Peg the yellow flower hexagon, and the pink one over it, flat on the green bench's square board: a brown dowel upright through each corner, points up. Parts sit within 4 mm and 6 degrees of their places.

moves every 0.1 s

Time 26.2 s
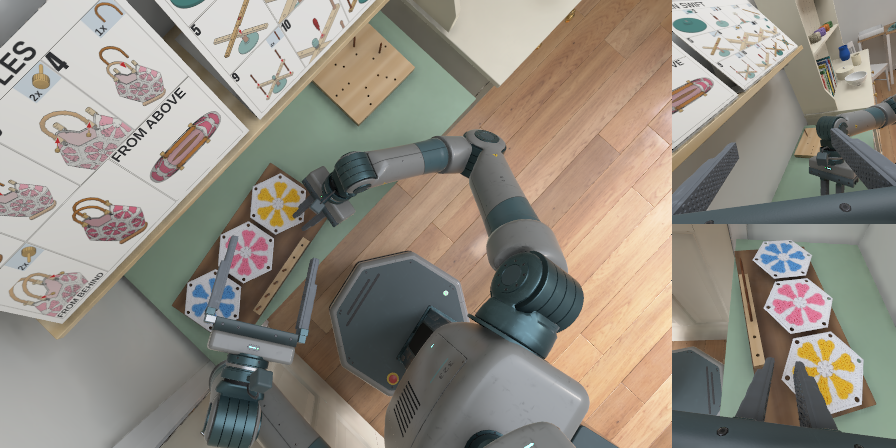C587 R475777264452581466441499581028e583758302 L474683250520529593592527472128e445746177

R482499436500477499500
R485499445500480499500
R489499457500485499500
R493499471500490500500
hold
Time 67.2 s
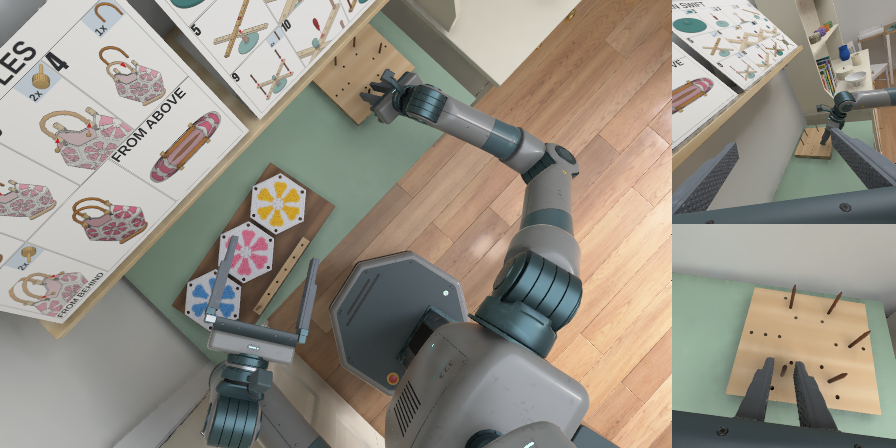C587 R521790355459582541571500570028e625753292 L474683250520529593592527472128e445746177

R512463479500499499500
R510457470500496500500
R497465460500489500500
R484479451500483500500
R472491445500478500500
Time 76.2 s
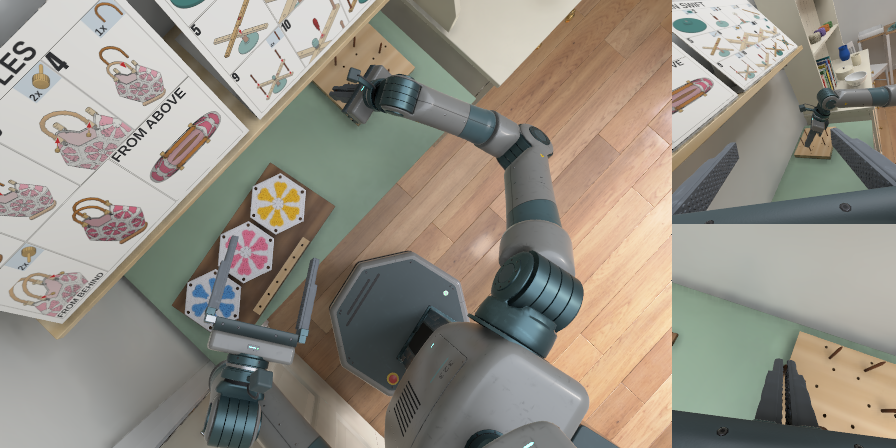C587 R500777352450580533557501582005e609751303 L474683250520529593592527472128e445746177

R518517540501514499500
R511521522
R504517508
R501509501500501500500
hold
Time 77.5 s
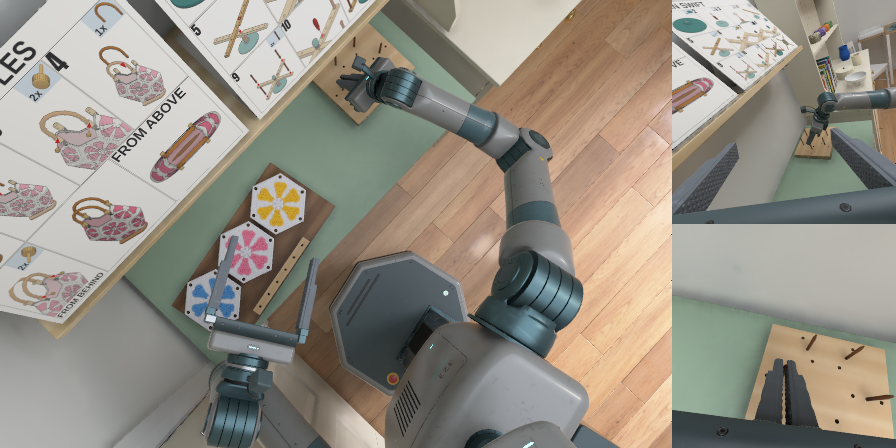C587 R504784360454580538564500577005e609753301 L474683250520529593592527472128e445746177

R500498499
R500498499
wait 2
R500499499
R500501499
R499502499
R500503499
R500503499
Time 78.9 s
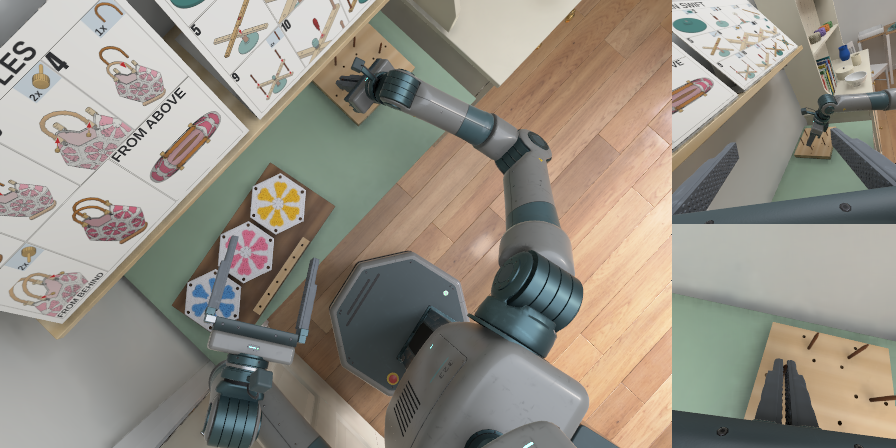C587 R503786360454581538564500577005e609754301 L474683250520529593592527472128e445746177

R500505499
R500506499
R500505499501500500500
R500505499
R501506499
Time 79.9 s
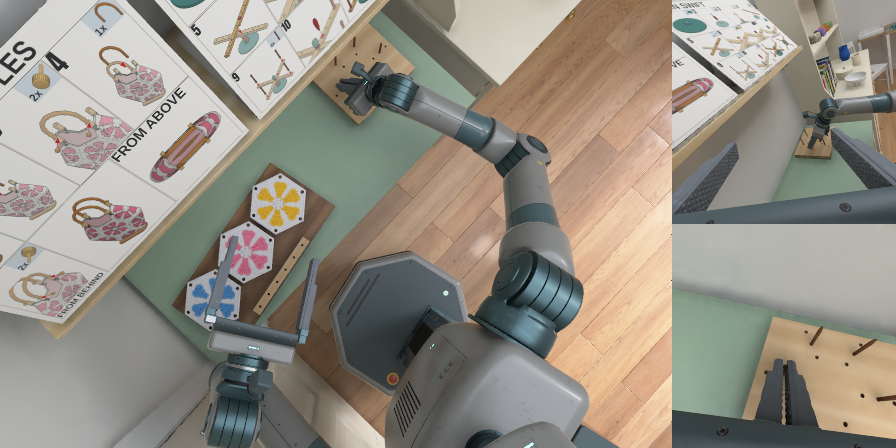C587 R503791360454580538564500577005e609755299 L474683250520529593592527472128e445746177

R500500499500500500518
hold
hold
hold
R503492496
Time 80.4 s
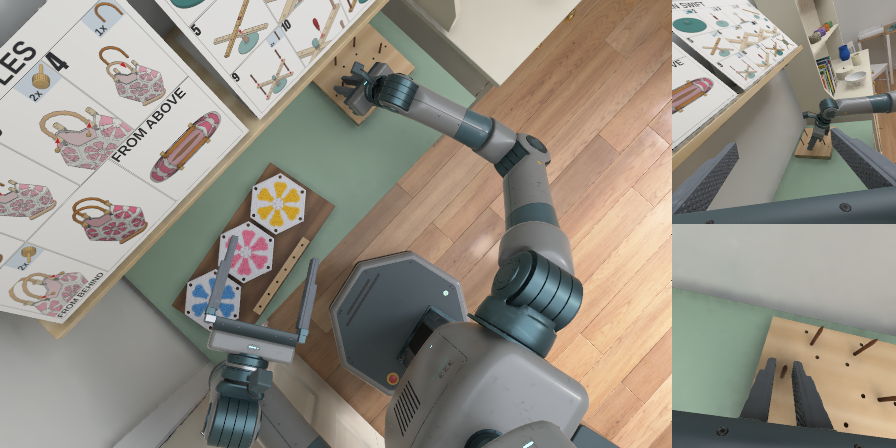C587 R503791360454580538564500577023e609755299 L474683250520529593592527472128e445746177

R508481493
R513468486
R518457479
R515459470496501502500e513493501
R508472464489502506500
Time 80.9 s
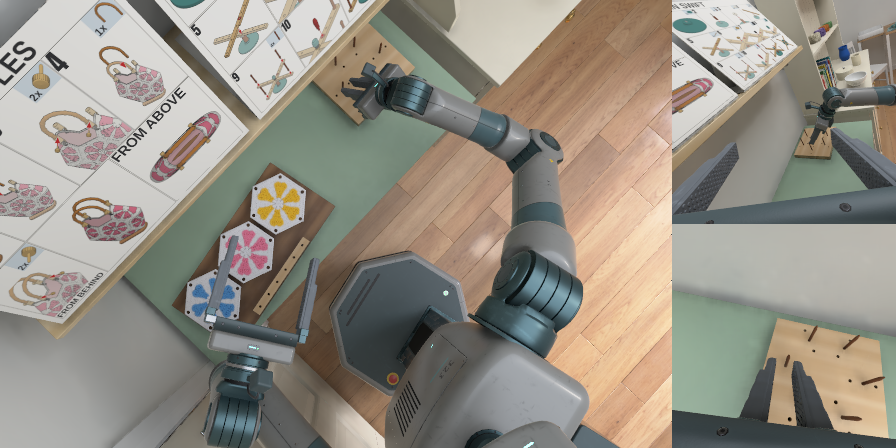C587 R509778352453580537565503576023e615752300 L474683250520529593592527472128e445746177

R499487458483502509500
R493497455480503511500
R491502452480503511500
R490503450480503512500
R490504450480503512500
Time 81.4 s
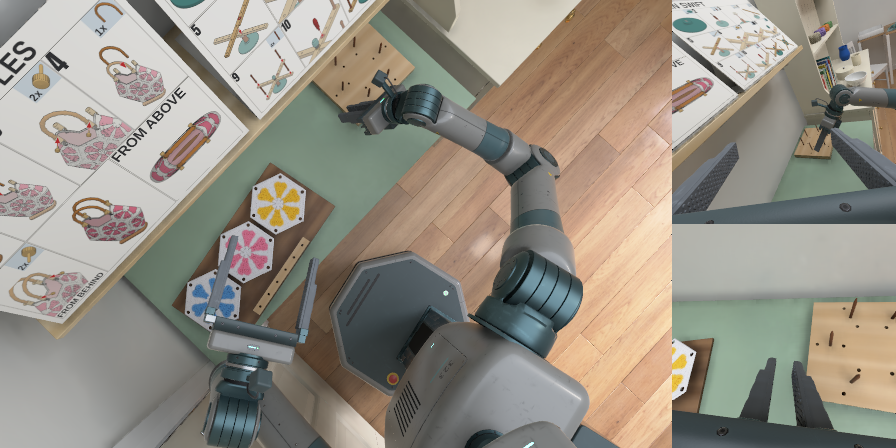C587 R505777333441579517565533568023e616758293 L474683250520529593592527472128e445746177

R489503450479503512500
R489504451479503511500
R489503451479503511500
R489503451480503511500
R490502451480503512500
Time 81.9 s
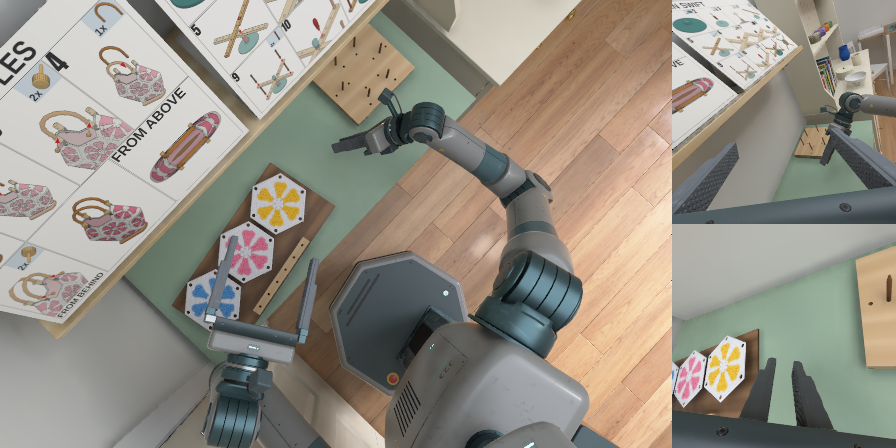C587 R500779313429570498559562551023e616767279 L474683250520529593592527472128e445746177

R490502451480503512500
R490502451479503512500e497521456
R490502452479503512500e496520454
R490501452480503512500e496518453
R489503454480503511500e496516452
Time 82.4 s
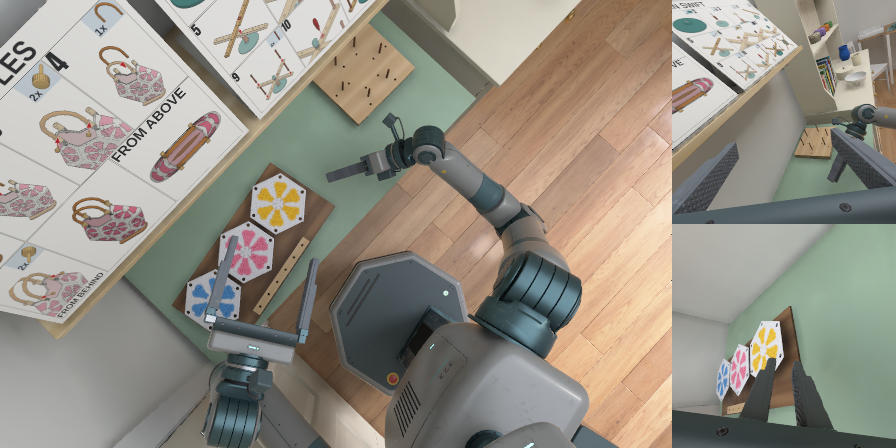C587 R495780293417553483548584526023e615775260 L474683250520529593592527472128e445746177

R488505457481503511500
R487512465484502509500
R486520474490501506500
R488521484
R493514491
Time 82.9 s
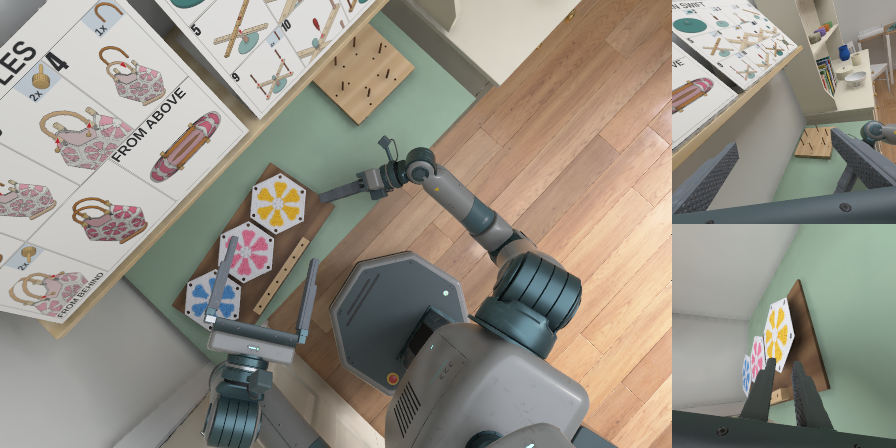C587 R490786282412541477539591510023e612780244 L474683250520529593592527472128e445746177

hold
R500501498
hold
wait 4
R501499500
hold
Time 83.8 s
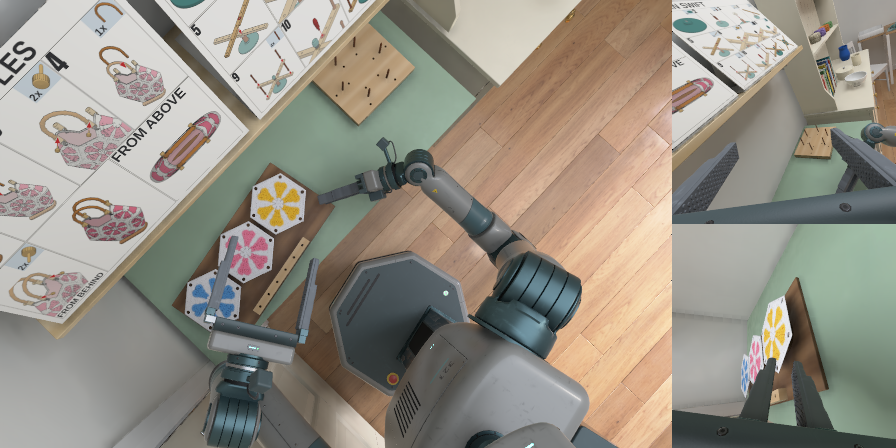C587 R489787281412541477539591510023e612780243 L474683250520529593592527472128e445746177

hold
hold
R489503497
R478507494
R468511491
R466513489
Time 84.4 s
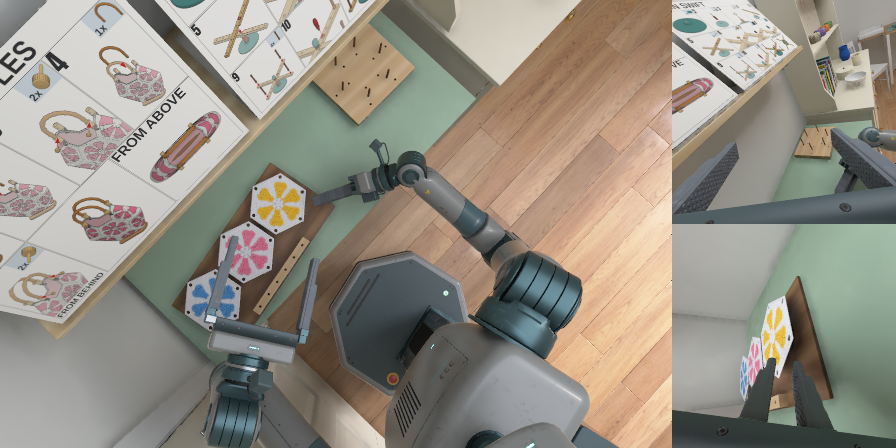C587 R485789280412541477539591510023e607782243 L474683250520529593592527472128e445746177

R468513490
R473511491
R483507494
hold
hold
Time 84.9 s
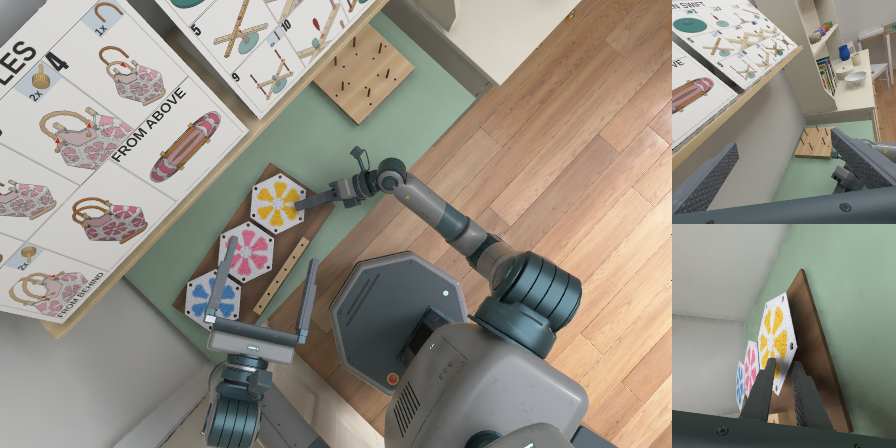C587 R473794277412541477539591510023e599784242 L474683250520529593592527472128e445746177

hold
hold
R499488498501500500477
R497477498
R496467498500501501500e490501503
R497464500500503502500
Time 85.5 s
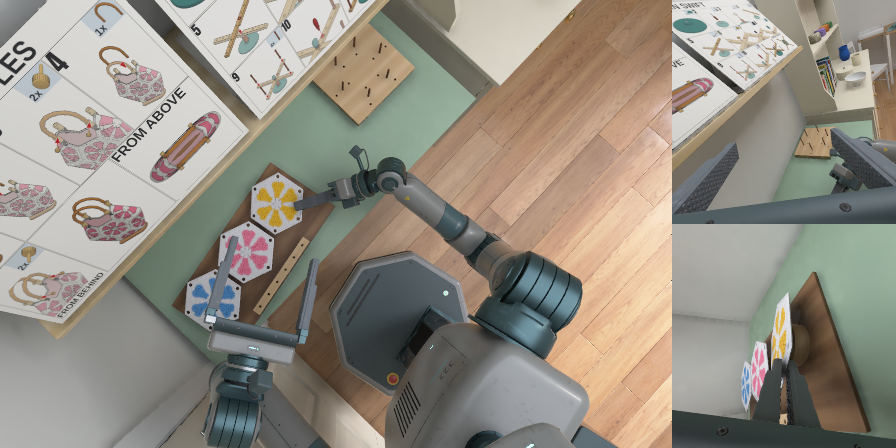C587 R472788277411540477538592511006e597784243 L474683250520529593592527472128e445746177

R500459505500508504500
R505455513501514507500
R514464527501518511500
R524478541501520512500
R532491553501520513500
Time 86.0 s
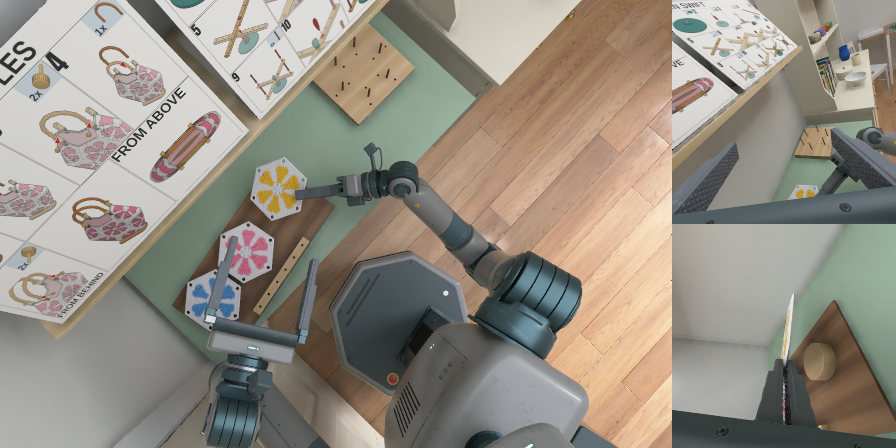C587 R475773285405530495530595505004e598784235 L474683250520529593592527472128e445746177

R536497559501521513500
R537500561501521513500
R538500561501521513500
R539500561502521513500
R539499561502521512500
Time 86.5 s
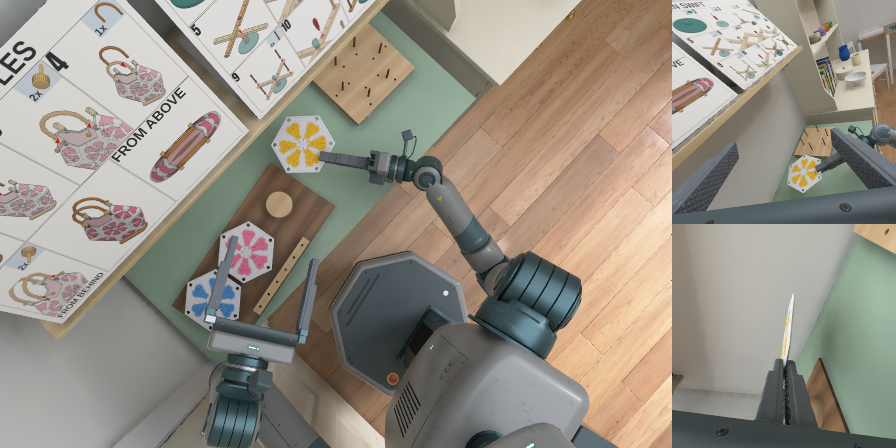C587 R489773307403514520514599500004e605783227 L474683250520529593592527472128e445746177

R540500561501519511500e496501492
R540501560501517509500
R540501559500511507500
R540502558
R540502558500502501500
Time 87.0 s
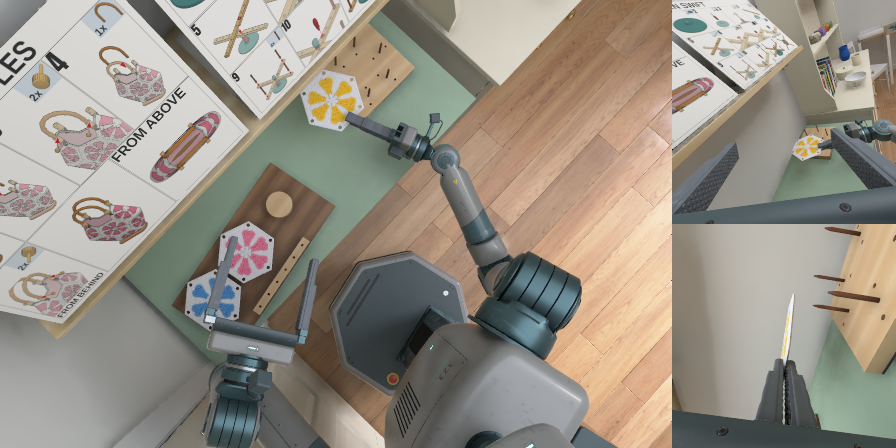C587 R508773335409500542500600500004e605783230 L474683250520529593592527472128e445746177

R539502557
R538501556e509494544
R536502552
R528507540
R518512526
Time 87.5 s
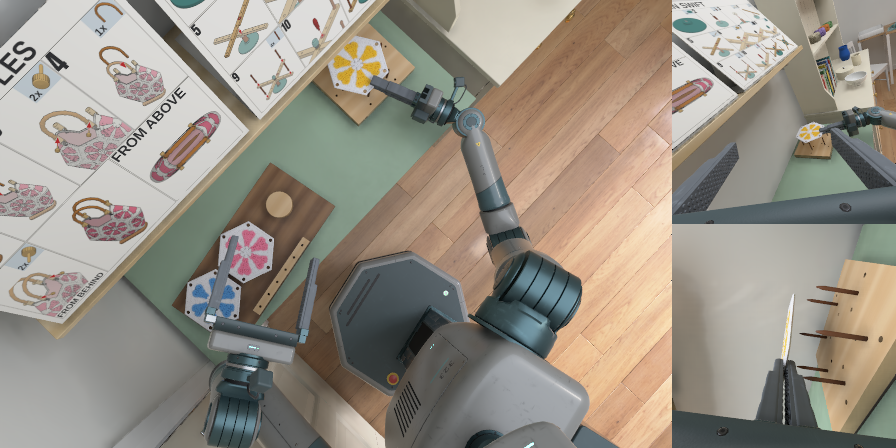C587 R523775356410500543500600500004e610780248 L474683250520529593592527472128e445746177

R510511512
hold
hold
hold
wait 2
R500501498
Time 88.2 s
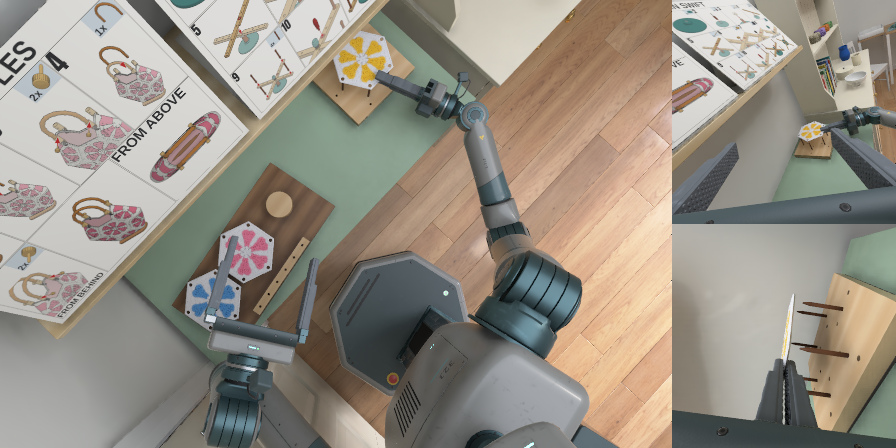C587 R526778361410500543500600500004e610780250 L474683250520529593592527472128e445746177

R500503498
R500505498500501501500
R500505498
R501506498
R501506498
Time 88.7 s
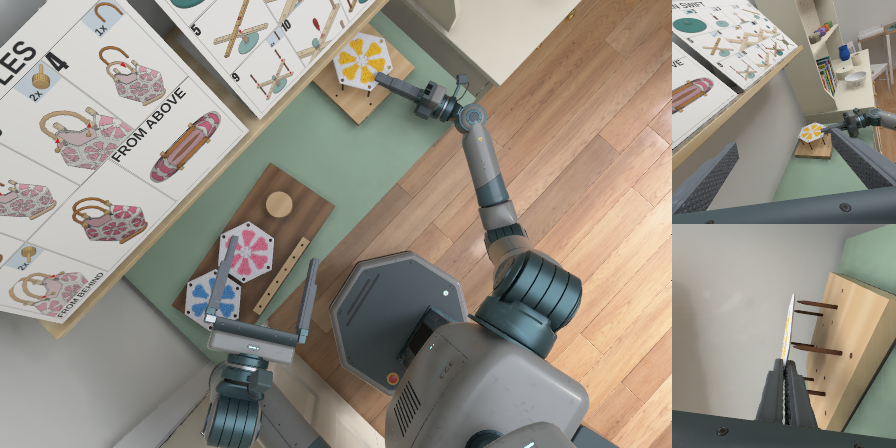C587 R526781361410500544500600500004e608780249 L474683250520529593592527472128e445746177

R501506498
R500505499
R500505499
R500506499
R500506499500500499500
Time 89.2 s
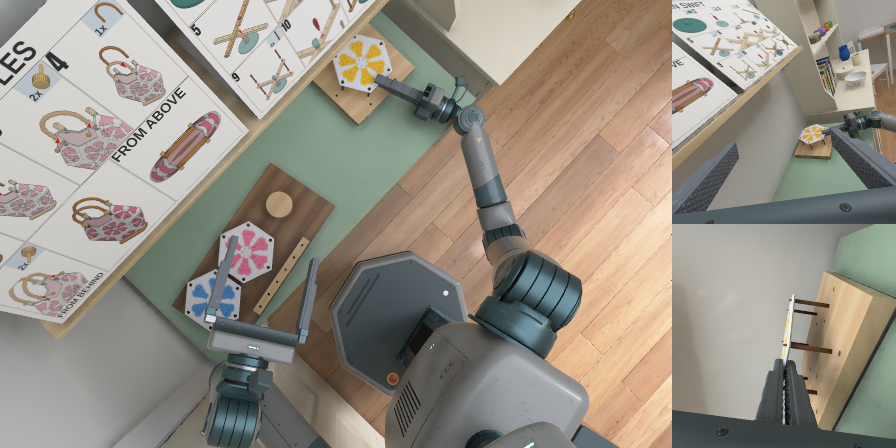C587 R526784361410500544500600500004e607781249 L474683250520529593592527472128e445746177

R501506499499500498500
R500506499498500497500
R501507499497500496500
R500507499496500496500
R500506498496500496500
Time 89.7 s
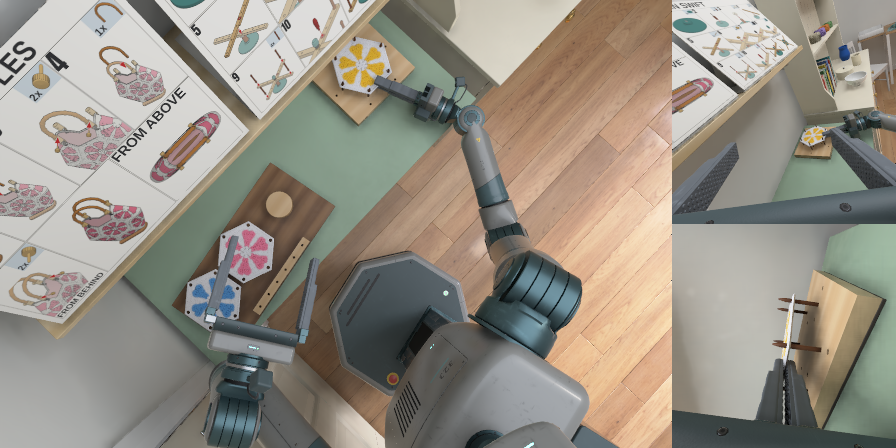C587 R526787361410505544504600497004e609780249 L474683250520529593592527472128e445746177

hold
R500501499
hold
hold
hold
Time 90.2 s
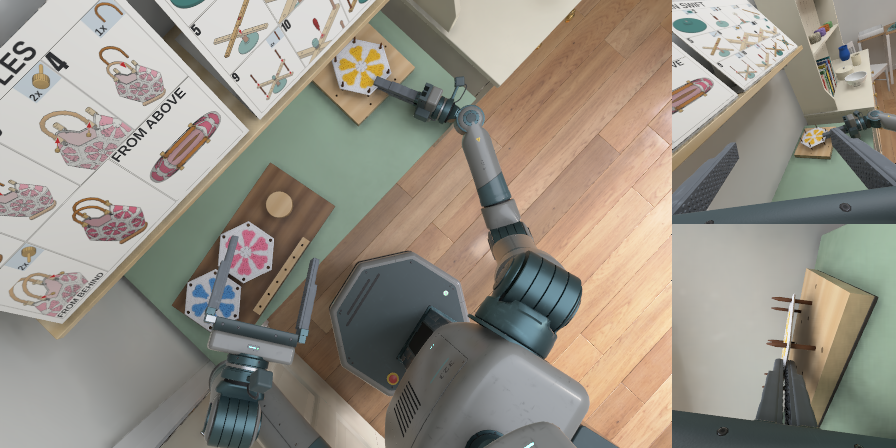C587 R526788361410508544506600494004e611780250 L474683250520529593592527472128e445746177

R501498499500500500532
hold
hold
hold
R501499498
R509498494
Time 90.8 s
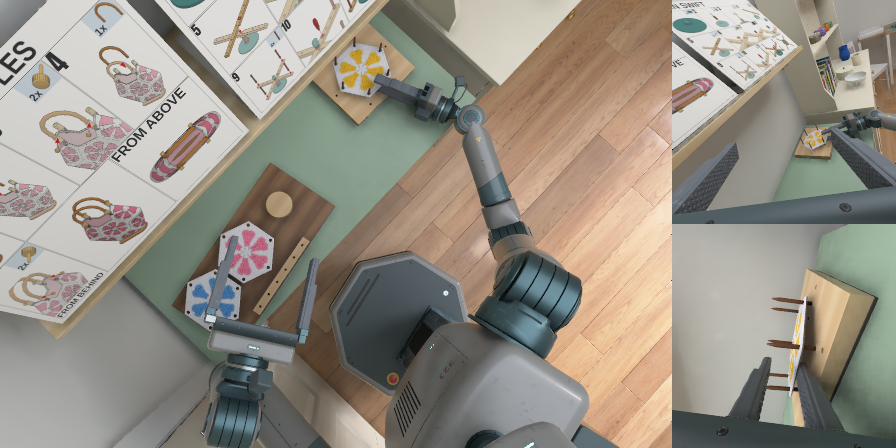C587 R527788361410508544506600494036e611779250 L474683250520529593592527472128e445746177

R517497490e508499490
R524496487e512498486
R526496487
R518497490
hold
